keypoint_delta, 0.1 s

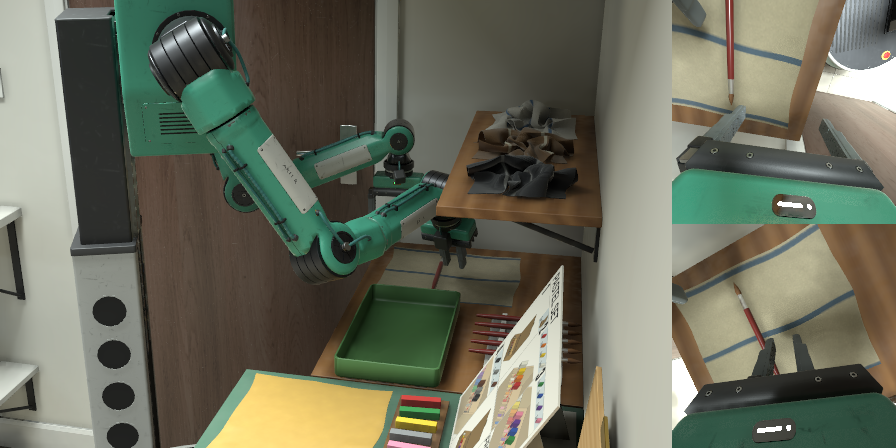R 252 777 1827, 21 91 37, 87 0 -50, 26. L 138 742 1969, 1 100 0, -97 1 23, 110. Base. Camera 1629, 0 35 94, 100 1 0

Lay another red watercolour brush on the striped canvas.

R509497484518500497509500485 L500500500500500500500500500
